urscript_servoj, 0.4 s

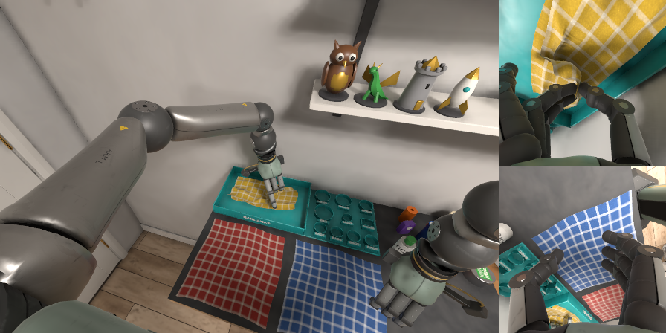R joints 110 51 -115 136 -74 3 14, 373 -226 118, -3 0 -100, -93 37 3, 54, tips 0 -37 145, 23 35 147, 0 35 147, -23 35 147. L joints 88 20 -104 66 -64 6 -11, 668 108 46, 12 -17 -98, 85 53 1, 0, tips 0 2 141, 23 -89 139, 0 -15 140, -23 -17 146. Torso joints 790. Base. Camera 135 24 651, 69 22 -69, 31 -95 0
servoj([1.9195, 0.8916, -2.0158, 2.3665, -1.2993, 0.0545, 0.2378]) # right
rq_move(146) # right
set_thumb([0.000, -0.037, 0.145]) # right
set_index([0.023, 0.035, 0.147]) # right
set_middle([0.000, 0.035, 0.147]) # right
set_ring([-0.023, 0.035, 0.147]) # right
servoj([1.5419, 0.3550, -1.8158, 1.1499, -1.1157, 0.1053, -0.1894]) # left
rq_move(255) # left
set_thumb([0.000, 0.002, 0.141]) # left
set_index([0.023, -0.089, 0.139]) # left
set_middle([0.000, -0.015, 0.140]) # left
set_ring([-0.023, -0.017, 0.146]) # left
set_torso([0.790])
set_base([0.000, 0.000, 0.0000])

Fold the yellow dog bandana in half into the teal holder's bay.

rq_move(144) # right
set_middle([0.000, 0.036, 0.147]) # right
servoj([1.5257, 0.3097, -1.8124, 1.0326, -1.1676, 0.1576, -0.1369]) # left
set_thumb([0.000, -0.005, 0.136]) # left
set_index([0.023, -0.089, 0.138]) # left
set_middle([0.000, -0.005, 0.136]) # left
set_base([0.000, 0.000, -0.0001])
